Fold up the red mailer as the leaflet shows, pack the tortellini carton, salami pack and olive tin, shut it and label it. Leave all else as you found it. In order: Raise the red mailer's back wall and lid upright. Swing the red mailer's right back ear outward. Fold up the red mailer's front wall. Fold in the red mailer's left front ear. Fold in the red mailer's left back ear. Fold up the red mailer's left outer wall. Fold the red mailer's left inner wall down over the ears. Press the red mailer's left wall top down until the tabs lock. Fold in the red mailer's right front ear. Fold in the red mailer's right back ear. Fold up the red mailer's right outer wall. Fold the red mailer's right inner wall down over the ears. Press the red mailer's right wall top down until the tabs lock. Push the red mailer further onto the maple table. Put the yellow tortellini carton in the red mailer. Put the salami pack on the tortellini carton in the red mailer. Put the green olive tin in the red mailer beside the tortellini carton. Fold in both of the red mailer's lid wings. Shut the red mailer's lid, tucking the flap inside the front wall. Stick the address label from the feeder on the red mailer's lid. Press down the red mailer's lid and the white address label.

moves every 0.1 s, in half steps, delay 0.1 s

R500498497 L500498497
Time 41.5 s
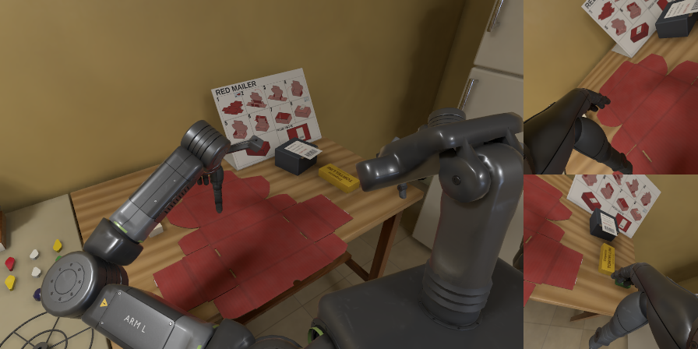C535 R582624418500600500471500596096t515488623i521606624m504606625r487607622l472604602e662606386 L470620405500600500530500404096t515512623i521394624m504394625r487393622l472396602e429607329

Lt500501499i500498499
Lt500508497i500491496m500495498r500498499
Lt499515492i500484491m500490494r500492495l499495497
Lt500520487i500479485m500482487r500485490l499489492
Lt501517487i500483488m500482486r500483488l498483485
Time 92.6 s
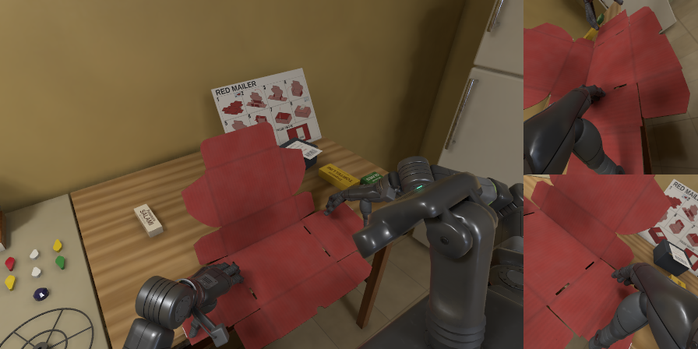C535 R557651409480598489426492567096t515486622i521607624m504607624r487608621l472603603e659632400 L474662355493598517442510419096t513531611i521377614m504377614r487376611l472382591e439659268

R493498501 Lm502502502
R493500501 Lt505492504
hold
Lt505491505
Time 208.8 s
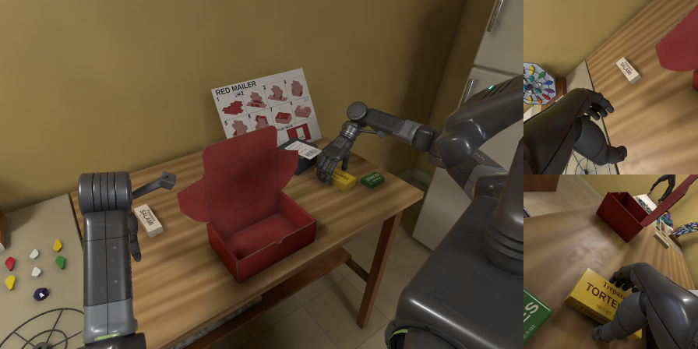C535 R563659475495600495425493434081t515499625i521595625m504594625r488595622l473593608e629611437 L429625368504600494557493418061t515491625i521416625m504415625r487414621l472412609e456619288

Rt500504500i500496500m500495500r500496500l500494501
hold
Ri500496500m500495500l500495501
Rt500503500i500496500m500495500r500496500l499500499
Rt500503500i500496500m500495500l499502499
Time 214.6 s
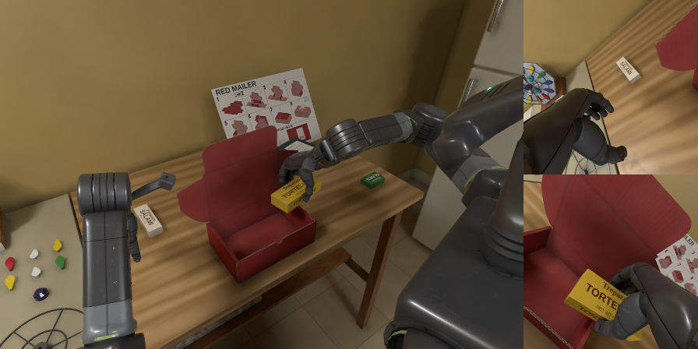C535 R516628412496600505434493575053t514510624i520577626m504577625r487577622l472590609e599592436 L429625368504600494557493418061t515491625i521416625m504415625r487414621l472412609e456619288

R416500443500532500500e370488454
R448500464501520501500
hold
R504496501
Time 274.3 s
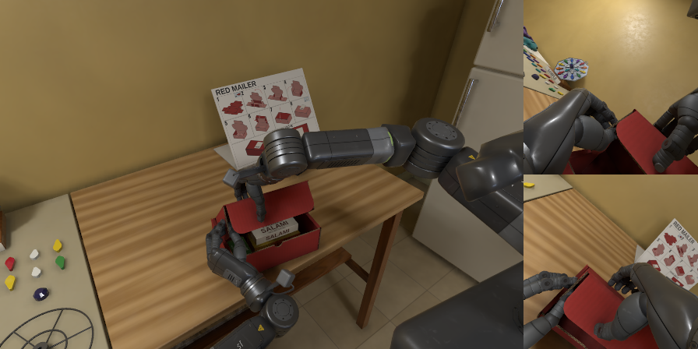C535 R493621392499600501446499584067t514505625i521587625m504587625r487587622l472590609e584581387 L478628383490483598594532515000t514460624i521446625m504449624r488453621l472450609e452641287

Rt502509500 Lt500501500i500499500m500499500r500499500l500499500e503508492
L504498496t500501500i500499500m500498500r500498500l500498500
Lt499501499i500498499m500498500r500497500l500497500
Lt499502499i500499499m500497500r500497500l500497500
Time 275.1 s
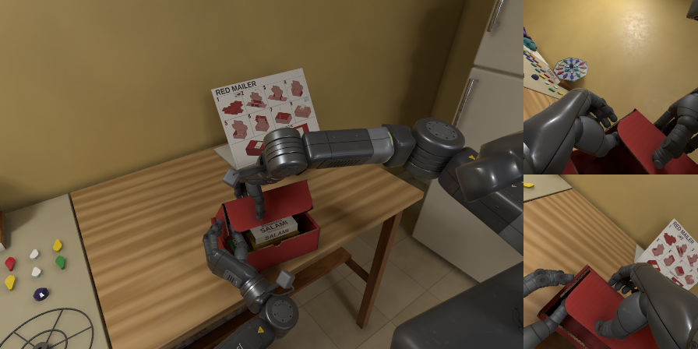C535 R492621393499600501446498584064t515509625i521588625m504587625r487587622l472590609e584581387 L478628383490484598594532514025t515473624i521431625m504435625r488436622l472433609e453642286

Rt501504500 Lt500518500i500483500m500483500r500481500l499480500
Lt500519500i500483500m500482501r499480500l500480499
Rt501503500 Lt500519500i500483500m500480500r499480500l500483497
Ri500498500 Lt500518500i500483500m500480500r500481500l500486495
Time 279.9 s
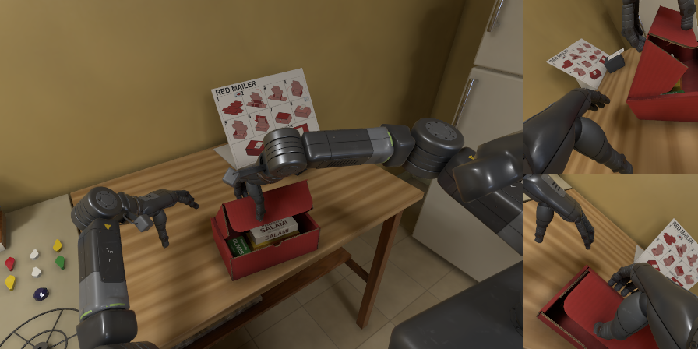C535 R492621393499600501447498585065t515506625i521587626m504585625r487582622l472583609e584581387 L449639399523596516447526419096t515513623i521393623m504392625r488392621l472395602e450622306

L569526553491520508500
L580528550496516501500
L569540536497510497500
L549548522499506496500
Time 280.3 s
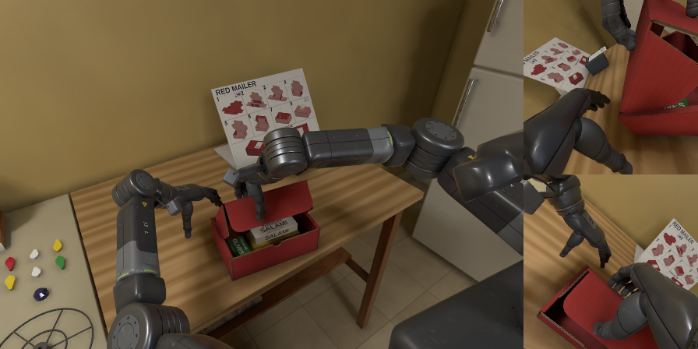C535 R493621393499600501447498585065t516506625i521587626m504585625r487582622l472583609e584581387 L464646410522597508437521425096t515513623i521393623m504392625r488392621l472395602e456623318

Rt499501500 L528534509500504497500
hold
hold
hold
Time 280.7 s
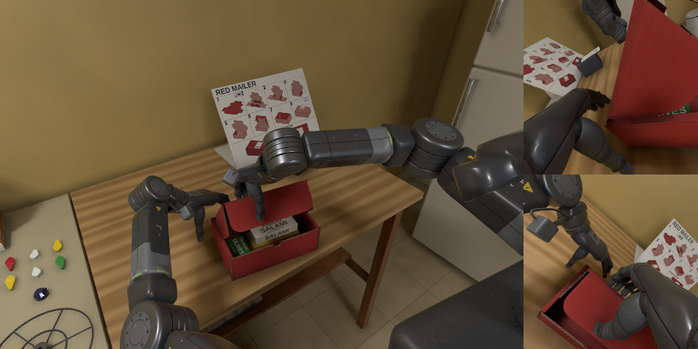C535 R492621393499600501447498585066t515506624i521587626m504585625r487582622l472583609e584581387 L467651411523597508436521426096t515513623i521393623m504392625r488392621l472395602e458625319

R504500504499508499500 L506498492
R506502506496516499500 L510498485499502501500
R504502507494520497500 L513498482500504500500
R506504509496518499500t499502500i500501500m500502500r500506500l500506500 L511498483500504500500
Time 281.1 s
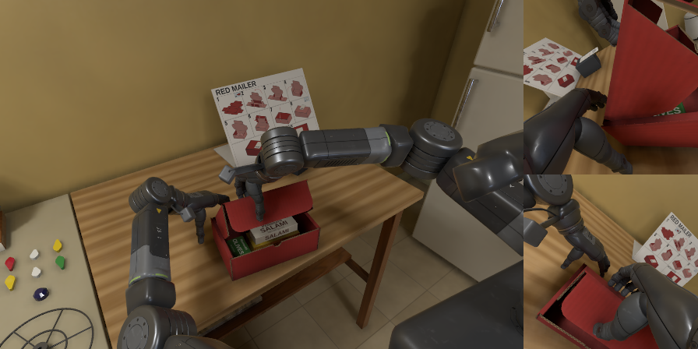C535 R493621394501600498455502589067t515504624i521586626m504585625r487582622l472583609e582581386 L468651408523597507435521427096t515513623i521393623m504392625r488392621l472395602e457626316

R506514503506512503500 L507498490
R506526497516504507500t500504500 L506498497500502500500
R509532489524500510500e510506507
R510532485530500513500t500505500
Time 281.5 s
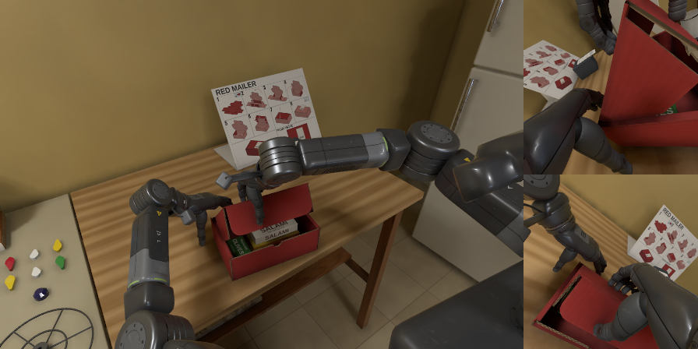C535 R494626394497600507460492591068t515504624i521587626m504587625r487587622l472589609e583582387 L469651407523597507434521428096t515513623i521393623m504392625r488392621l472395602e457627316

R511532483531500514500e503516506
R510536482532500513500e497534506
R510536482532500513500e493548504 L501498499e504506501
R510534485530500513500e493552504
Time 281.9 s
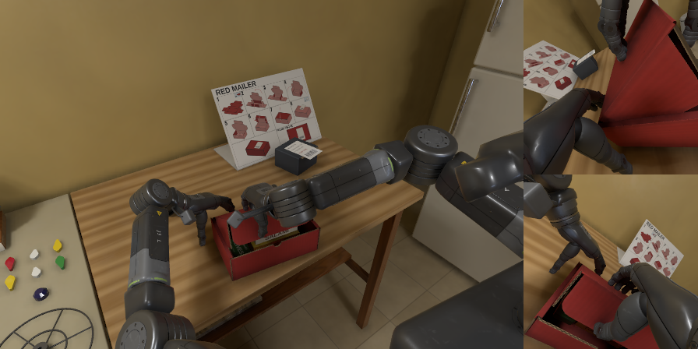C535 R495632391487595530462468587067t515506624i521588626m504588625r487587622l472589609e583588388 L469651407523597507434521428096t515513623i521393623m504392625r488392621l472395602e457627316

R513528487513500507500t499504501i500499500e500546506
R517520492496500499500e508534509
R517514494480500491500
R514512497469500486500
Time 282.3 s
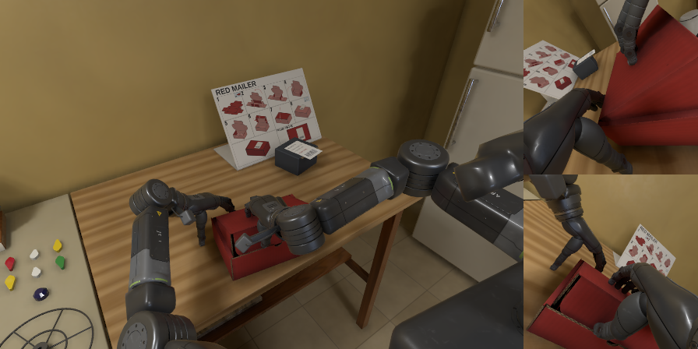C535 R497636389486594532463465586070t515505625i521590625m504590625r487588622l472589609e583594389 L469651407523597507434521428096t515513623i521393623m504392625r488392621l472395602e457627316

R510508499465500484500t500504500i499496500m500496501
R507510499463500483500
R504512499463500483500t500499499m499495500e499502499
R501514499465500484500t500497500m499495500e497486497
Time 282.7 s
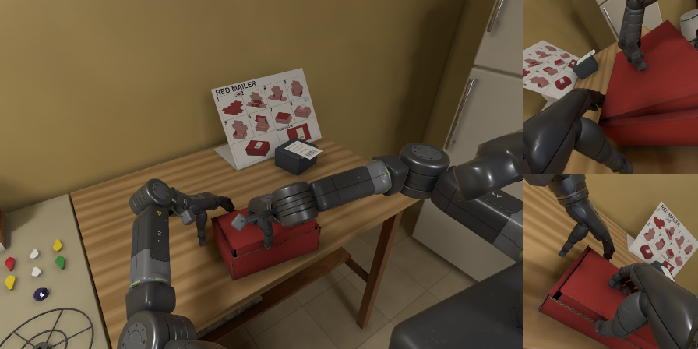C535 R498639388498600505460494592064t515509625i521586625m505590626r487588622l472589609e584596390 L469651407523597507434521428096t515513623i521393623m504392625r488392621l472395602e457627316

R501508499477498491500i500501500m499494500e497484497
hold
R504500496497500500500
hold
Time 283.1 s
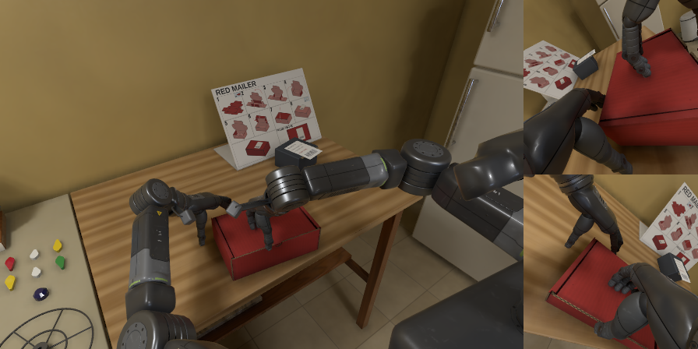C535 R498640388502600495460505591065t514506625i521587625m504586625r487588622l472589609e584594390 L469651407523597507434521428096t515513623i521393623m504392625r488392621l472395602e457627316

hold
Rm500499500
R504494499i500497500m500496500r500498500l500496500 L503496500
R513462504503498503500t501506500i500492500m500491500r500492500l500491500 L501486504
R524428516508498506500t501510500i500488500m500488500r500488500l500488500 L499474510
R551434534517494511500i500488500m500488500r500488500l500488500 L499464510
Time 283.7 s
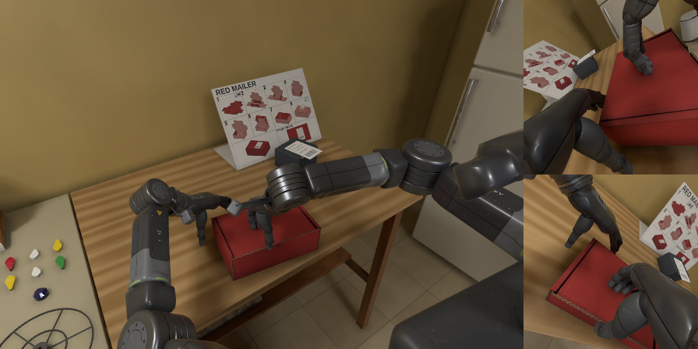C535 R500635389501600497459503591056t515509625i521581625m504579625r487583622l472582609e587590391 L469650408523597507434521428096t515513623i521393623m504392625r488392621l472395602e457626317

R575462550523490517500t500509500i500488500m500489500r500488500l500488500e597484539 L500458508
R587486557525490520500t500510500i500495500m500495500r500494500l500495500 L500454508
R586490559528490520500t500510500i500495500m500496500r500494500l500496500 L500450506
R584494557528488520500t500504499i500496500m500497500r500496500 L499450501500500503500
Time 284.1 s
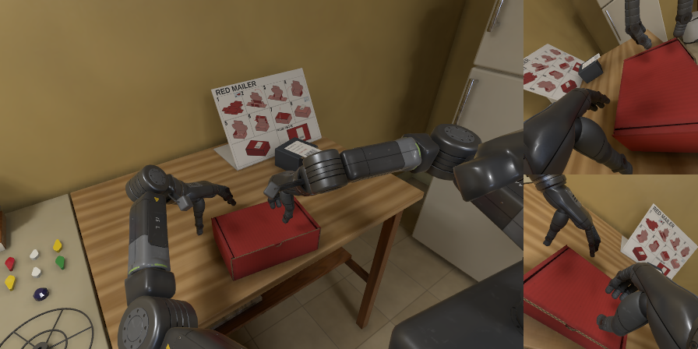C535 R514628400488598514454482587032t515521625i521569625m504568625r487570622l472570609e610590398 L468641410523597507434521428096t515513623i521393623m504392625r488392621l472395602e458620321

R586494559528488520500t501515496i500488498m500494499e627522512 L497450497
R587496557528490520500t500503499i500498499m500499499e627524501 L499454487499504507500
R587496560528490520500t501513497i500495498m500497499e634532491 L497458477497506511500
R582500563528490520500t499496502i500505501m500502501e626538480 L496468470497506514500
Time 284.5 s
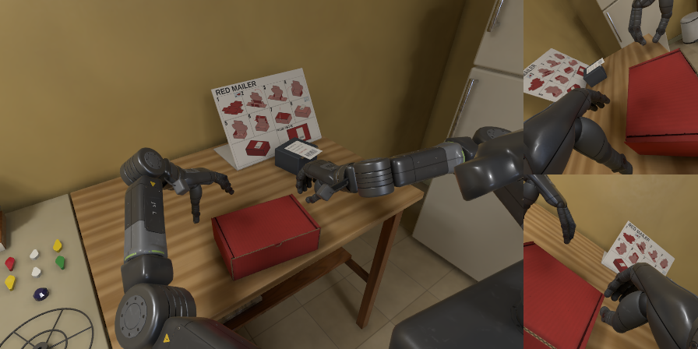C535 R530627412474592530452460578015t516532623i521561624m504563625r488566622l472569609e631593400 L467632409521598507433519428096t515513623i521393623m504392625r488392621l472395602e457616321

R574506570525490520500m500502501e615540471 L496478467497506514500
R557512578524490519500e591542469 L496486467496508516500
R546522589523490517500e569546471 L495488466494508514500
R535526592521492516500t500499500e544544476 L496486467496508513500
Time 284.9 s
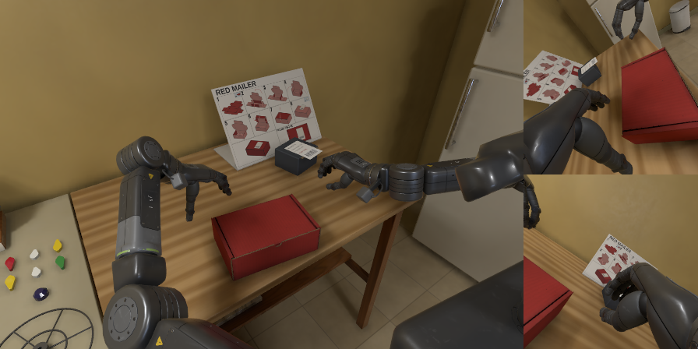C535 R545628428459579545454440565022t515529624i521565625m504565625r488566622l472569609e656602394 L466628403510599503428510432096t515513623i521393623m504392625r488392621l472395602e454613318

R529530595521492516500e527548482 L496488465497508514500
R523530592521492516500e510554487 L496490465496508516500
R523532592521492516500 L493490465496508516500
R522526588520494514500 L496488467497508514500
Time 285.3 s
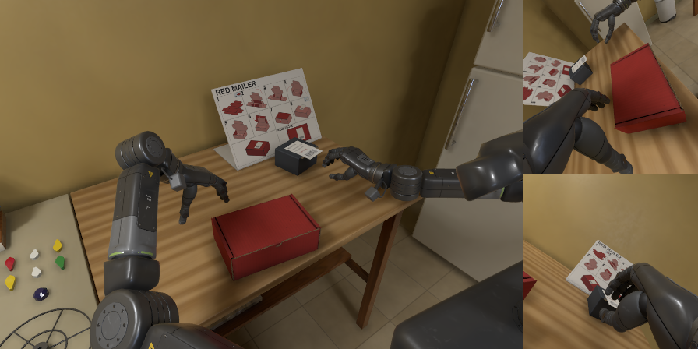C535 R551634451446565554458424550023t515528625i521566625m504566626r488566622l472569609e662615389 L464625395498600500423498436096t515513623i521393623m504392625r488392621l472395602e451611314

R522526585518494513500 L496488467496506513500
R518520564515494510500 L497490475496504510500
R514516537510498504500 L499494484497504506500
R506504523507498504500 L499496490500504503500
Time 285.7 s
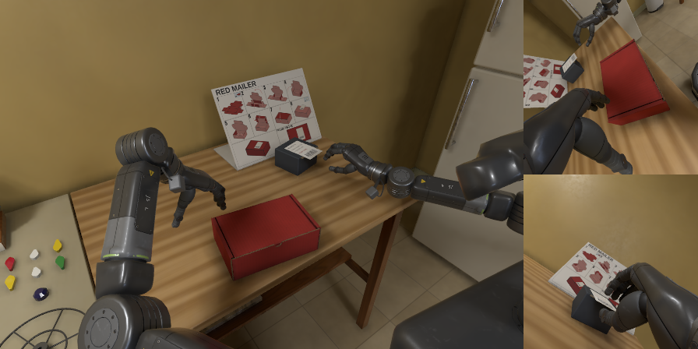C535 R555640467439554558462416539023t515528625i521566625m504566626r488566622l472569609e658632386 L463624389489599497421490440096t515513623i521393623m504392625r488392621l472395602e450610312

R503500520507498504500e466560483 L499496490500502503500
R497498520507498504500 L499496490499502504500
R503500523507500504500 L501496490
R513510524e421584463 L500496492500502503500
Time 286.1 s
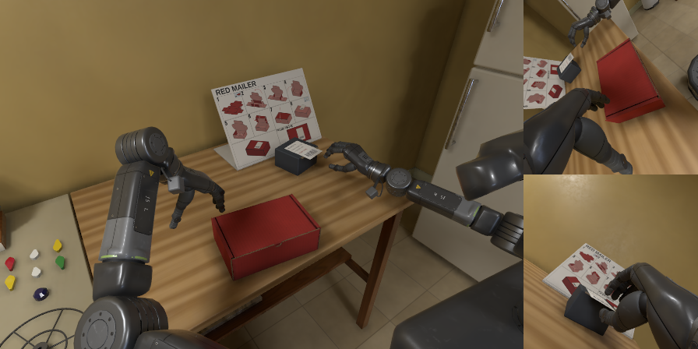C535 R555640472436550559464413535023t515528625i521566625m504566626r488566622l472569609e648648380 L462623388487599497420487442096t515513623i521393623m504392625r488392621l472395602e449609311

R517512523504500504500e429560471 L499496490500502503500
R511504514e451532484 L500494492
R506498506e477512494 L501496496500500503500
Re494500500
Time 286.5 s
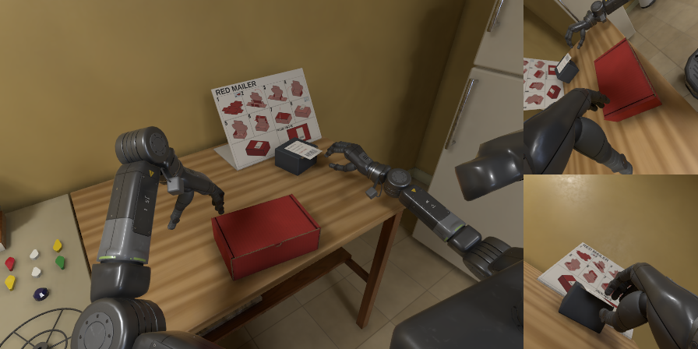C535 R558643476435548560466412533023t515528625i521566625m504566626r488566622l472569609e638656376 L462623386485599497419486442096t515513623i521393623m504392625r488392621l472395602e449609310

L501498499500500500500
hold
hold
hold
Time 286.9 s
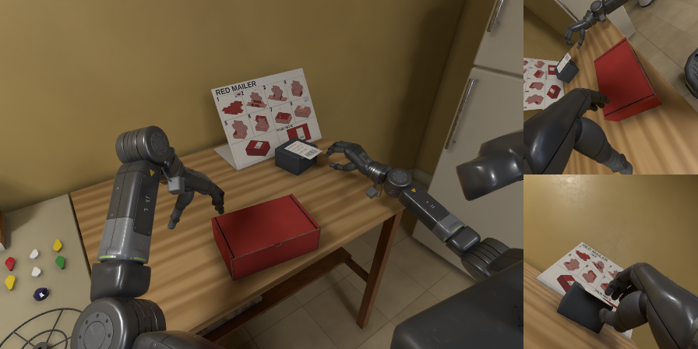C535 R558643476436547560466412533023t515528625i521566625m504566626r488566622l472569609e638656376 L462623386485599497420486442096t515513623i521393623m504392625r488392621l472395602e449609310

R500496497
R497494497 L500498497
hold
hold
hold
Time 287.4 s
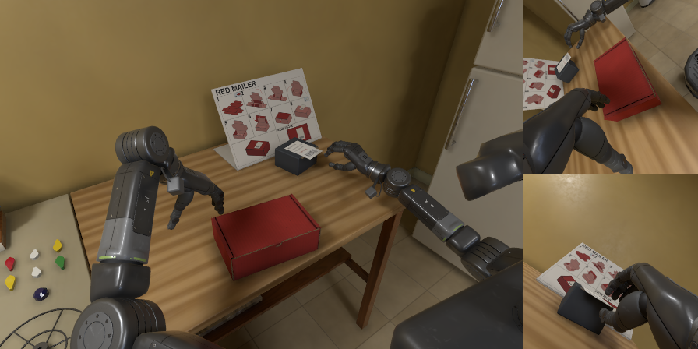C535 R557642476435547560466412533023t515528625i521566625m504566626r488566622l472569609e638656377 L462623386485599497420486442096t515513623i521393623m504392625r488392621l472395602e449609310

R482502515
R464506532
R457506534
R464502529
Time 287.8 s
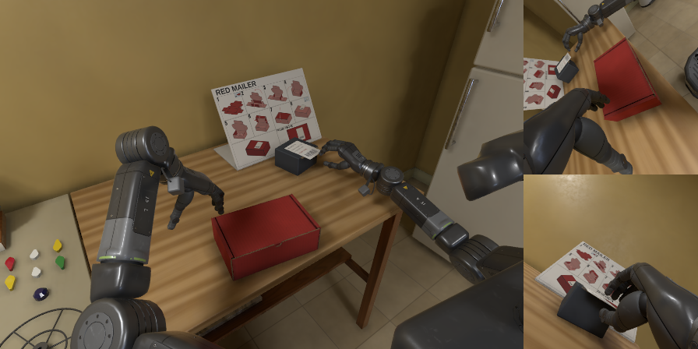C535 R551644482435547560466412533023t515528625i521566625m504566626r488566622l472569609e627654379 L461623386485599497420486442096t515513623i521393623m504392625r488392621l472395602e449609310

R469498528
R473496524
R483496514 L503498497
hold
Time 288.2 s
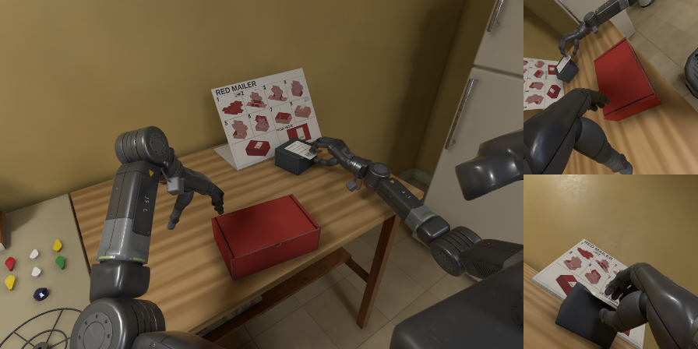C535 R545644487435547560466412533023t515528625i521566625m504566626r488566622l472569609e618650382 L462623386485599497420486442096t515513623i521393623m504392625r488392621l472395602e449609310

R503498500
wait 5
R503498497
hold
hold
hold
Rt500506500i500495500m500494500r500494500l500495500
hold
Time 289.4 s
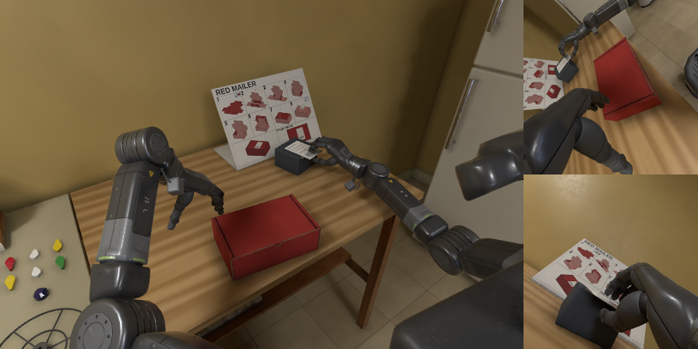C535 R545644487435547560466412533023t515528625i521566625m504566626r488566622l472569609e618650382 L462623386485599497420486442096t515513623i521393623m504392625r488392621l472395602e449609310

Ri500495500m500494500r500494500l500495500
Rt500505500i500495500m500494500r500494500l500495500
Rt500505500i500495500m500494500r500494500l500495500
Rt500505500i500495500m500494500r500494500l500495500
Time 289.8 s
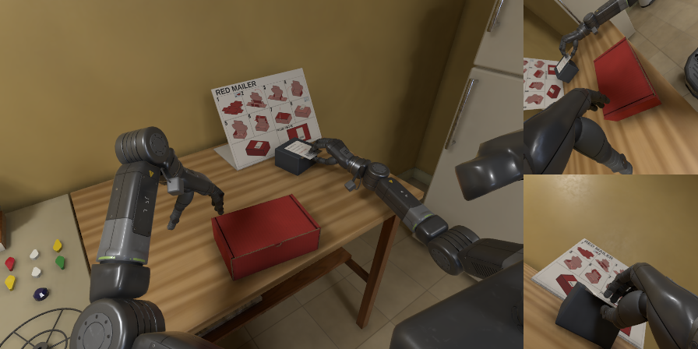C535 R545644487436547560466412533008t515535625i521559625m504557626r487558622l472561609e618650382 L462623386485599497420486442096t515513623i521393623m504392625r488392621l472395602e449609310

Rt500505500i500495500m500494500r500494499l500495500
Rt500505500i500495500m500499499l500495500
Rt500503499i500499500m500497499r500496500l501493500
Rt501509496i500497498m501496497r500499500
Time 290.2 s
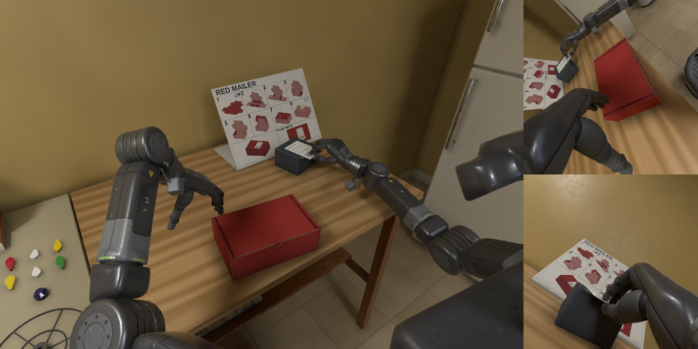C535 R545644487435547560466412532002t515538625i521554626m504555626r487552622l472555609e618650382 L462623386485599497420486442096t515513623i521393623m504392625r488392621l472395602e449609310

Rt502514494i500494497m501494497r501498499
R501498499500500500500t502515494i500493497r501497499
Rt501513495m500494497r501497499
hold
